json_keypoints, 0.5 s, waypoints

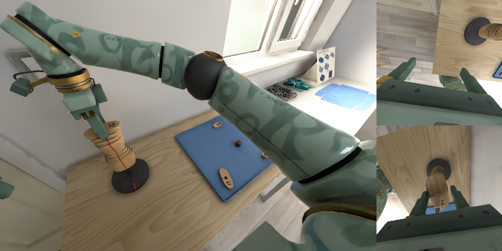R 539 54 278, 0 0 -100, 100 9 0, 54. L 414 256 298, 0 0 -100, 0 -100 0, 110. Base. Head -28 42. Camera 194 -39 519, 66 -35 -67, -47 -88 0
{"right": {"points": [539.2, 54.1, 397.9, 502.2, 51.1, 277.8, 576.4, 57.4, 277.9]}, "left": {"points": [413.9, 256.0, 418.0, 413.9, 191.0, 298.0, 413.8, 321.0, 298.0]}, "base": [0.0, 0.0, 0.000], "head": [-0.490, 0.731]}

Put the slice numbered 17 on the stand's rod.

{"right": {"points": [538.4, -0.5, 418.9, 501.2, -1.7, 298.9, 575.6, 0.9, 298.9]}, "left": {"points": [413.9, 255.8, 417.9, 413.9, 190.8, 297.9, 413.8, 320.8, 297.9]}}
